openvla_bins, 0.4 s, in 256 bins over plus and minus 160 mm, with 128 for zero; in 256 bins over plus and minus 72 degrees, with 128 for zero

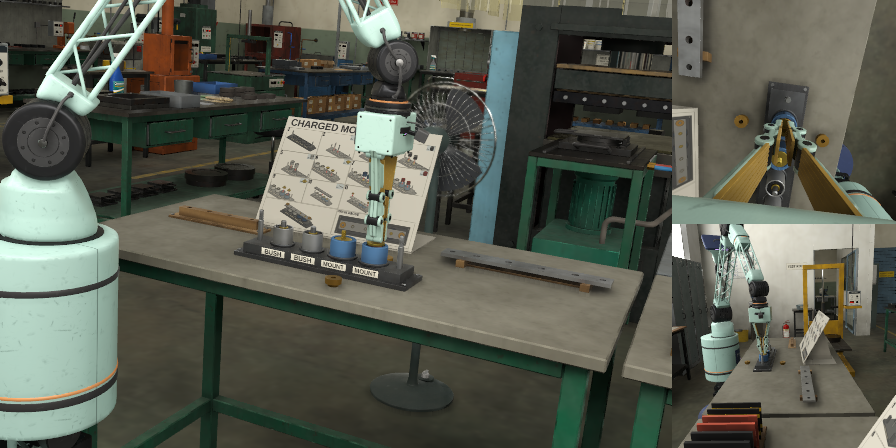R 84 12 1627, -8 97 24, -44 18 -88, 8. Base. Camera 481, 8 -97 -23

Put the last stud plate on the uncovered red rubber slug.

128 133 129 128 128 128 0 128 128 128
